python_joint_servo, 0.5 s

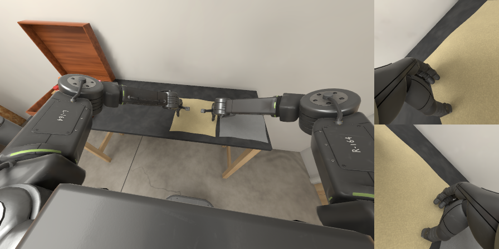R joints 86 21 -120 84 -136 50 -88, 600 -75 858, 0 0 -100, 100 -1 0, 50, tips 13 8 104, 18 70 105, 3 71 105, -11 71 102, -23 73 92. L joints 84 30 -116 86 43 -48 84, 604 126 858, 0 0 -100, -100 2 0, 50, tips 13 -8 105, 18 -70 106, 3 -70 105, -11 -71 102, -24 -72 92. Torso joints 764. Base. Head 8 55. Camera 126 10 1423, 56 8 -82, 14 -99 0
right.servo_j([1.504, 0.363, -2.099, 1.461, -2.371, 0.879, -1.530])
right.gripper.move(0.050)
right.move_thumb(0.013, 0.008, 0.104)
right.move_index(0.018, 0.070, 0.105)
right.move_middle(0.003, 0.071, 0.105)
right.move_ring(-0.011, 0.071, 0.102)
right.move_little(-0.023, 0.073, 0.092)
left.servo_j([1.461, 0.518, -2.024, 1.495, 0.746, -0.832, 1.461])
left.gripper.move(0.050)
left.move_thumb(0.013, -0.008, 0.105)
left.move_index(0.018, -0.070, 0.106)
left.move_middle(0.003, -0.070, 0.105)
left.move_ring(-0.011, -0.071, 0.102)
left.move_little(-0.024, -0.072, 0.092)
torso.move(0.764)
base.move(0.000, 0.000, 0.000)
head.move(0.141, 0.961)

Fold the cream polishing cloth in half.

right.servo_j([1.492, 0.358, -2.100, 1.449, -2.381, 0.873, -1.526])
right.gripper.move(0.051)
right.move_thumb(0.013, 0.007, 0.104)
right.move_index(0.018, 0.071, 0.105)
left.servo_j([1.447, 0.513, -2.024, 1.485, 0.733, -0.826, 1.469])
left.move_middle(0.003, -0.071, 0.105)
left.move_little(-0.023, -0.072, 0.092)
